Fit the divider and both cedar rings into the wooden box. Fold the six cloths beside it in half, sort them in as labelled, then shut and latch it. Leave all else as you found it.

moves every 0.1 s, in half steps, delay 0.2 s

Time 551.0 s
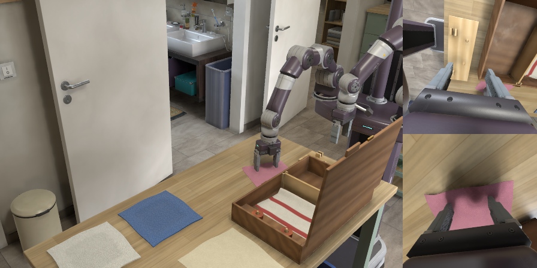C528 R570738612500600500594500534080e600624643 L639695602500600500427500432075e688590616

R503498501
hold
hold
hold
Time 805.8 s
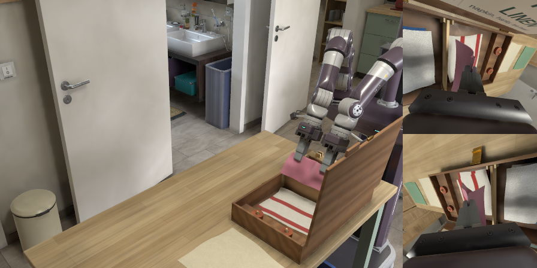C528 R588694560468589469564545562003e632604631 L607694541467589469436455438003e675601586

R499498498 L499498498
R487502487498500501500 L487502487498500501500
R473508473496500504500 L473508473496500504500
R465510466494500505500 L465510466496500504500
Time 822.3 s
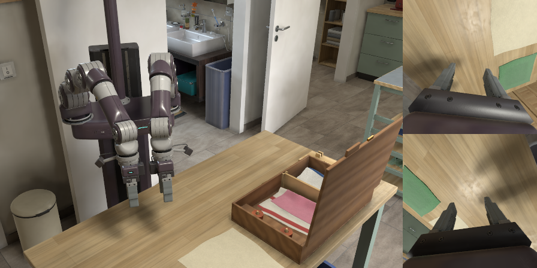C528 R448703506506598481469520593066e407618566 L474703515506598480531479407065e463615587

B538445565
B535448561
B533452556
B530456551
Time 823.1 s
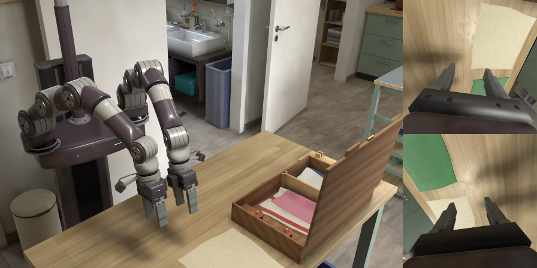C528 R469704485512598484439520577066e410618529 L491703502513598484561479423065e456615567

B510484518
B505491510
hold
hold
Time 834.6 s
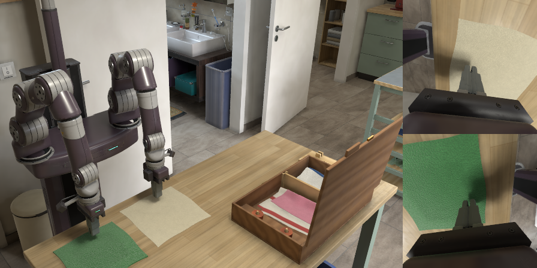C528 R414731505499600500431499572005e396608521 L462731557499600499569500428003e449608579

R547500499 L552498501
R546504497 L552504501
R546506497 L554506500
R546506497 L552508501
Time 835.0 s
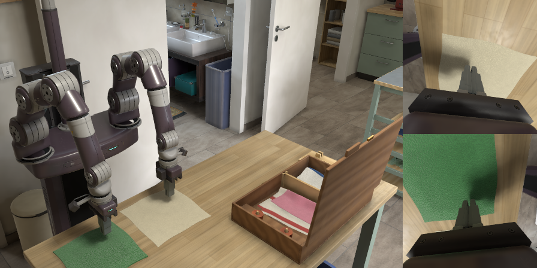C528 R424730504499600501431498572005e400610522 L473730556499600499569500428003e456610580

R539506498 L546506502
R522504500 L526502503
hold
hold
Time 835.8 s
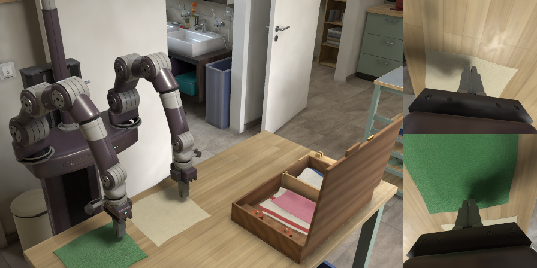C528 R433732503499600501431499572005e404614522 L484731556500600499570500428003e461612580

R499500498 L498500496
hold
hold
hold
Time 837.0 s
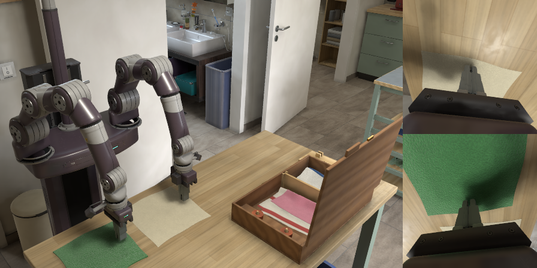C528 R434735503500600500430500572005e405616522 L484735557500600500570500428003e462615579

R498500501 L498500501
R498504501 L498504501
R498506501 L498506501
R498506501 L498506501
R498506501 L498506501
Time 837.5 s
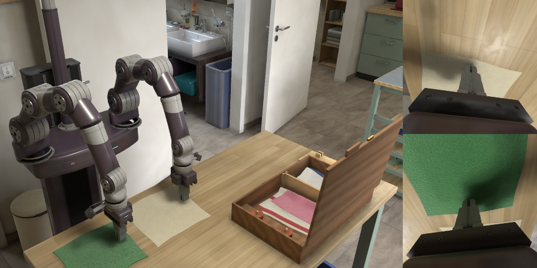C528 R434736503500600500430500572005e406616521 L484736557500600500569500428003e462616579

R498506501 L498506501
R498506501 L498506501
R500506500 L498506501
R500506500500500500497 L498506501
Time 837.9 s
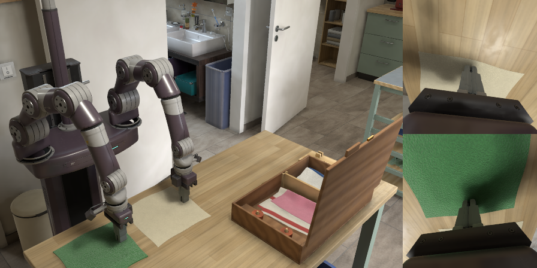C528 R434737503500600500430500572005e406617521 L484737557500600500570500428003e463617578

R498498501 L498498501
R498498501500500500507
hold
hold
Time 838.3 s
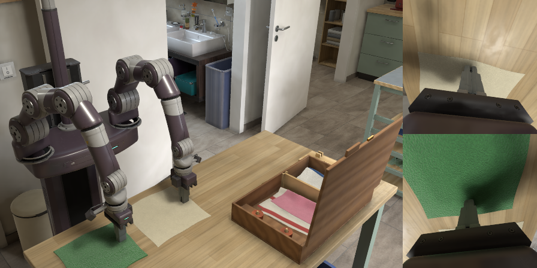C528 R434737503500600500430500572000e406618521 L484738556500600500570500428003e463617578

hold
hold
hold
L498500501
R498500501
R498502501 L498502501
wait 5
L498500501
hold
hold
B500502500
B500507500
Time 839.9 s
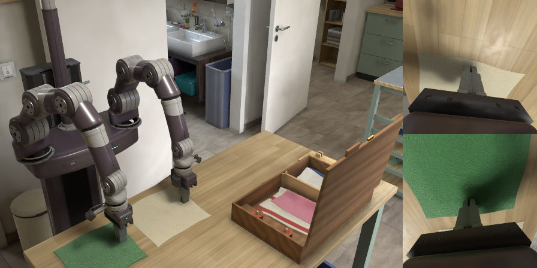C528 R434737503500600500430500572003e406618521 L484738556500600500570500428003e463617578

B499514500
B499521500
B498529500
B498536500
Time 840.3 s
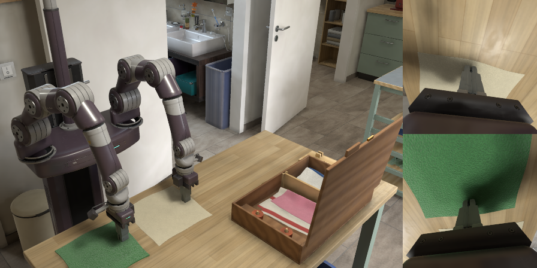C528 R437737506501600500430500572003e410618525 L487738560500600501569500428003e467617581

B498543500
R502502504 B498549500
B497554500
B497559500
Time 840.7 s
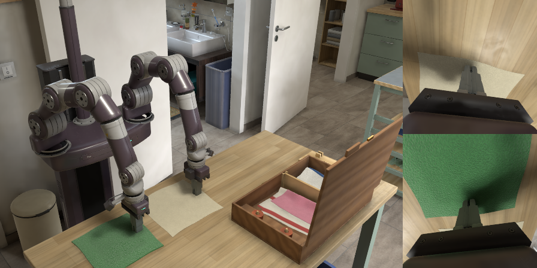C528 R450738519500600500430500572003e422618537 L499738572500600500569500428003e479617594

B497563500
B497567500
B496570500
B496572500
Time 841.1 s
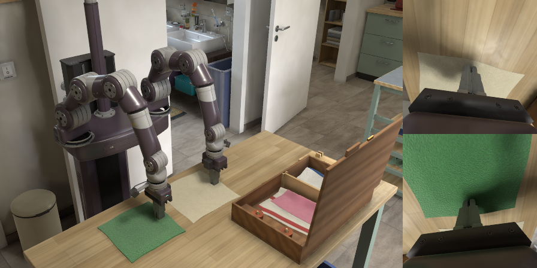C528 R468737538500600500430500572003e441618556 L518738591500600500569500428003e498617612

B496573500
B496574500
B496574500
B496573500
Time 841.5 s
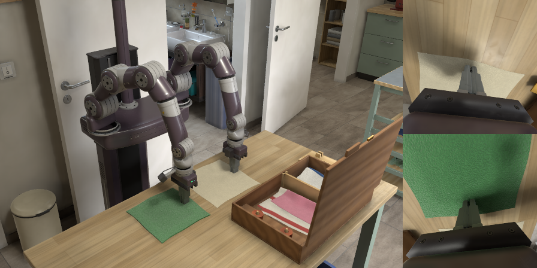C528 R490737560500600500430500572003e463618578 L540738613500600500569500428003e519617635

B497571500
B497569500
B497565500
B496561500
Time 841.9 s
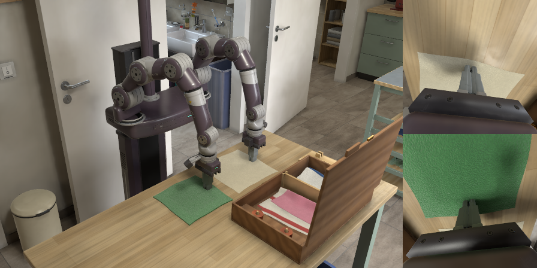C528 R512737581500600500430500572003e484618599 L561738635500600500569500428003e541617656

B497556500
B497551500
B498546500
B498539500
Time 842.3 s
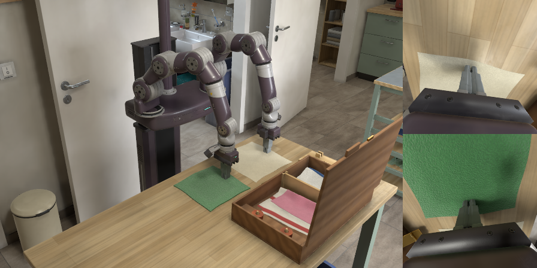C528 R529737599500600500430500572003e501618616 L579738652500600500569500428003e558617673

B498532500
B499525500
B499518500
B500510500
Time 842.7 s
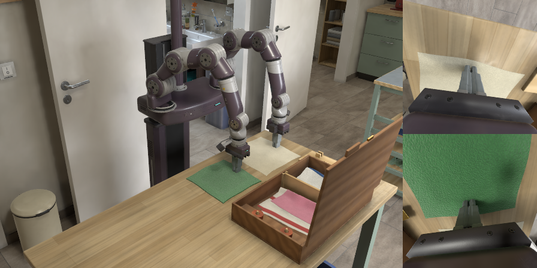C528 R539737609500600500430500572003e511618627 L589738662500600500569500428003e568617683

hold
hold
hold
hold
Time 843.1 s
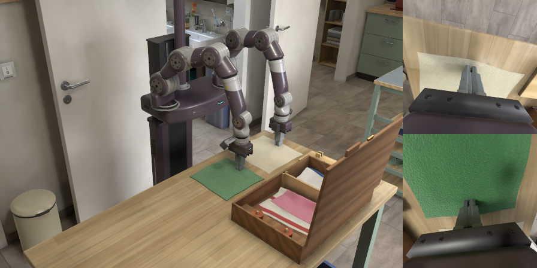C528 R541737611500600500430500572003e513618628 L590738664500600500569500428003e570617685

hold
R498498501
R498500501
R502502504 L501500502
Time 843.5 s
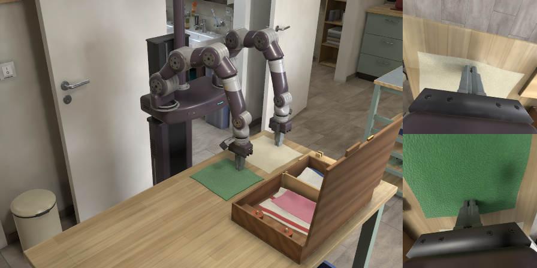C528 R541737610500600500430500572004e513618628 L590738664500600500569500428003e570617685

R507502510 L503500505
R513500516 L506502508
R517500520 L511502512
R521502523 L512502514
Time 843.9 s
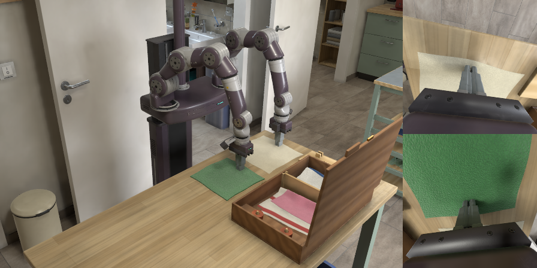C528 R542737612500600500430500572004e514618630 L591738664500600500569500428003e570617686

R524502526 L513502516
R524502530 L514502515
R524502530 L515502517
R526502529 L515502517
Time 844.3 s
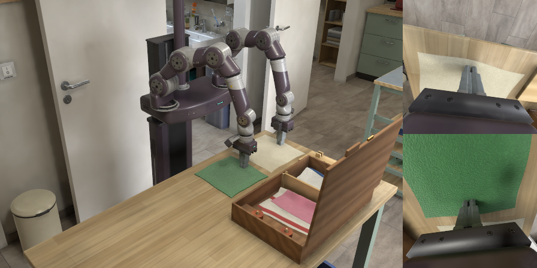C528 R547737617500600500430500572004e517619633 L594738667500600500569500428003e572617687

R526502529 L515502517
R526502529 L514502515
R524500526 L513502516
R522500525 L512502514
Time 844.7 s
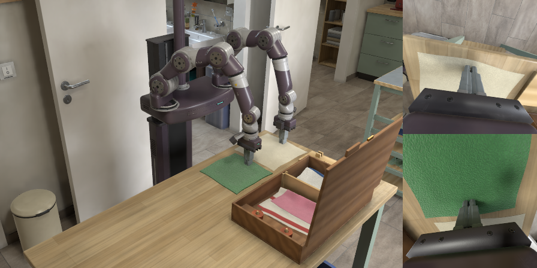C528 R552738622500600500430500572003e520620637 L597738670500600500569500428003e574617690

R517502520 L511500512
R513502516 L507500510
hold
hold
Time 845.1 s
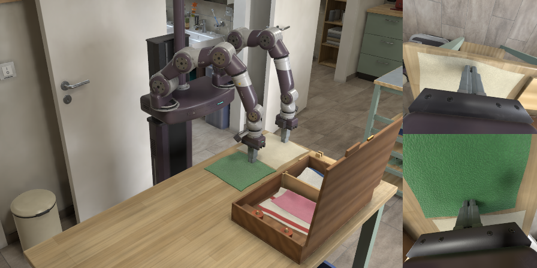C528 R556738626500600500430500572004e521620640 L599738673500600500569500428003e576617691

R499502503
hold
R498496501 L499496498
R498482496 L496480493
R498466492500500500511 L493464481500500500512
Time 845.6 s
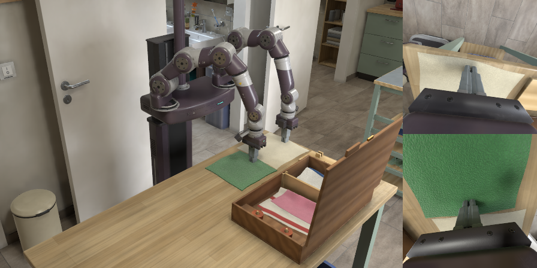C528 R557737627500600500430500572004e521620640 L600737672500600500569500428003e576617691

R499458485500502500500 L485458467500502500500
R497458477502502499512 L481458454500502500519
R498458470502502499500 L478458444500502500500
R499458467500502500512 L478456439500504500511
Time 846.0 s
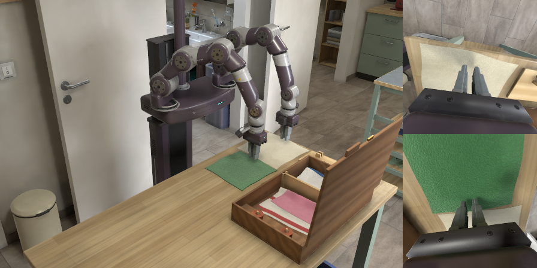C528 R557730624500600500431500572026e518616639 L597730666500600500569500427026e571613690

R501458466498504501500 L477460438
R502462468500504500511 L476462436498502501512
R502468468 L475466434
R500470464500500500511 L475470432500500500511
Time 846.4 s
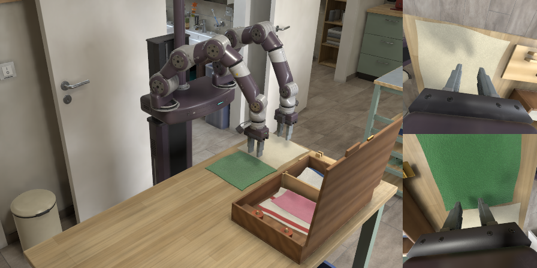C528 R557721617500600500433500574049e515612637 L593721653500600500567500426049e565609686

R500472464 L475474432
R500476464498500501512 L475476432498500501511
R502476463 L475476429
R502474463500500500511 L475474429498500501512
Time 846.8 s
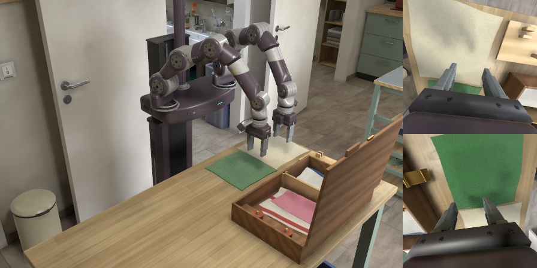C528 R558716609500600500433500574072e513611634 L588716639500600501568500426071e561610680

R501476466 L475474432
R499480471 L478478444
R499486485 L488488468
L495496491
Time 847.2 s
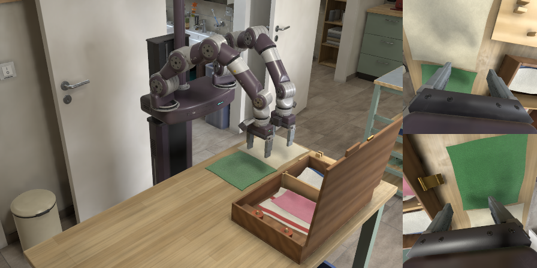C528 R558711601500600501433500574083e511610631 L584711624500600501568501426083e557612674

hold
hold
hold
hold
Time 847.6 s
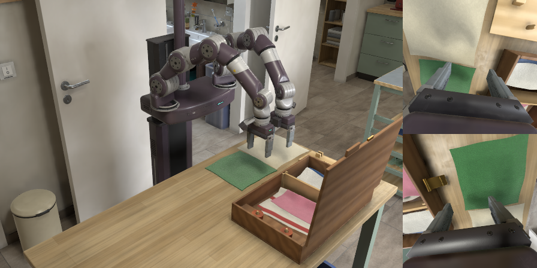C528 R558711601500600501433500574083e511610631 L583711623500600500567500426083e557613673

R499500503 L499498503
hold
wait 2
B499502498
B496509488
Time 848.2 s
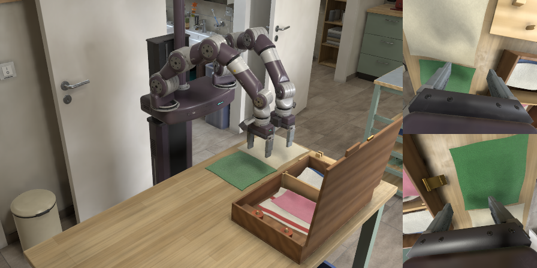C528 R558711601500600501433500574083e511610631 L583711623500600500567500426083e557613673

B490521472
B485533456
B481543444
B479550435
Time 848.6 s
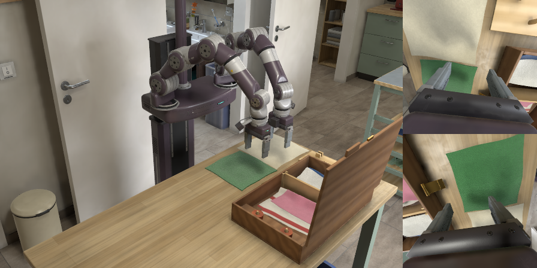C528 R553711603500600501438499579083e509610637 L580711623500600501562500421083e558612676

B477553430
B477553429
B479550433
L500500500 B482543442
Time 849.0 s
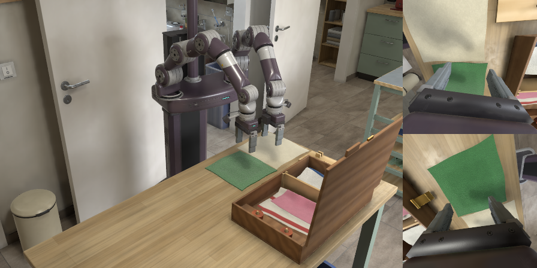C528 R543711613500600500455500589083e505611654 L573710628500600500545500411083e561613683

L500500500 B485534455
B490522470
B495510485
B497504491
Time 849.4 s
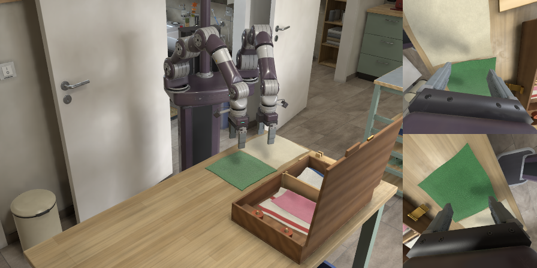C528 R537711621500600500468500595083e505611666 L569711631500600500532500405083e564613687

B495505486
B491510473
B487515461
B483520450
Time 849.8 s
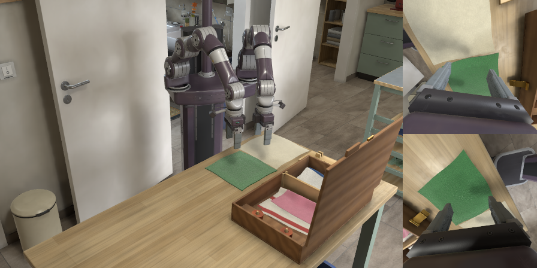C528 R531711621501600501473499596083e503610670 L564711630500600501528501404083e563613688

B480524440
B478527432
B476529426
B475531423
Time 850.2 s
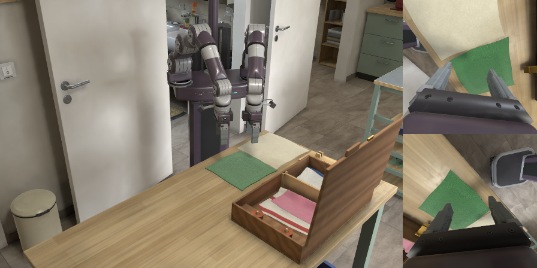C528 R517711631501600500489500599083e497610683 L551711634500600500511500401083e559613690

B475532421
B475532420
B475531422
B476529426
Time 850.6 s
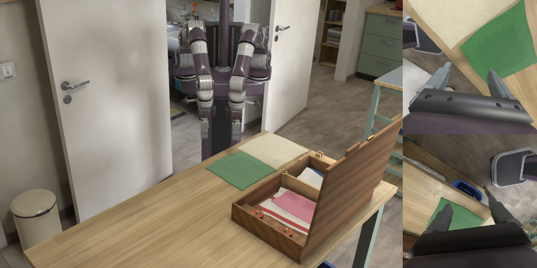C528 R500711646501600500512500599083e492610701 L533711642500600500488500401083e554613694

B478526432
B481524439
B483520449
B486516459
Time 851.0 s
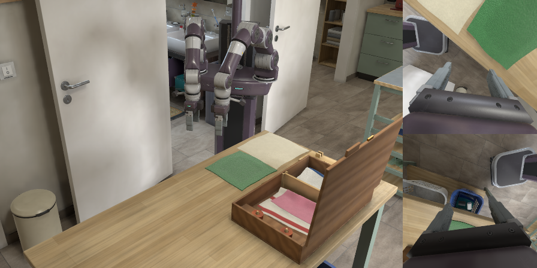C528 R489711663501600500532500595083e491611718 L520711652500600500468500405083e551613699

B490511471
B495506483
B497504491
B493508486
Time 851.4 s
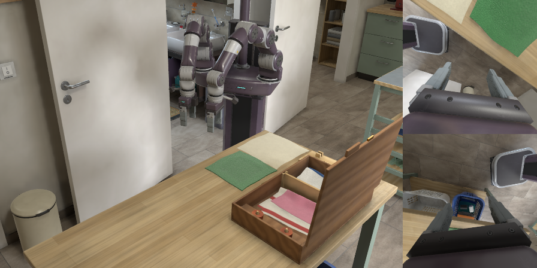C528 R485711671501600500541500591083e492611726 L515711657500600500460500409083e550613701

B485517472
B477528455
B472536442
B468541434
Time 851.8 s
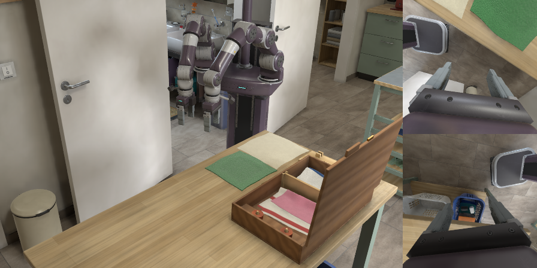C528 R483711678501600500548499588083e497610733 L512711662501600500453501412083e552612704

B467542432
B469540435
B473534443
B479526456
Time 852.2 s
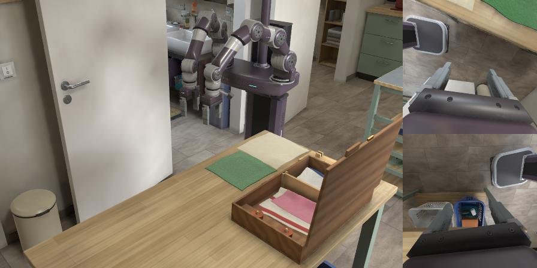C528 R487711698500600500564500577083e510611749 L513710677500600500437500423083e558613709

B487516473
B495508489
B500508498
B502516501
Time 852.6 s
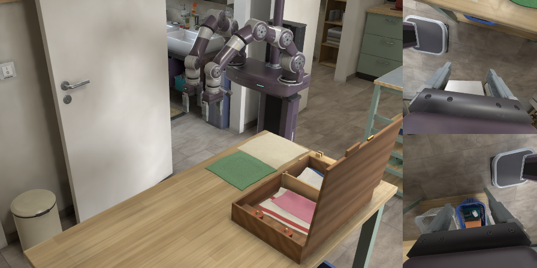C528 R490710706500600500571500571083e516611755 L514710683500600500430500429083e561613711

B503528501
B503539501
B504549500
B505556500
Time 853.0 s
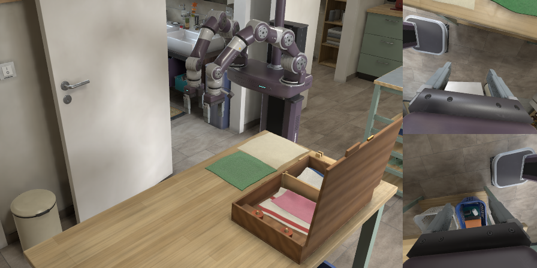C528 R496711698501600499570500571083e523611746 L519711675500600500430500429083e569613703

B506562500
B506566500
B506568500
B506568500
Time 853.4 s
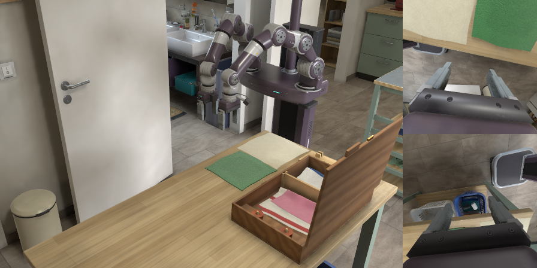C528 R512711678501600500570500571083e540611727 L536711655500600500430500429083e585613683

B506567501
B505564501
B505559500
B505553500
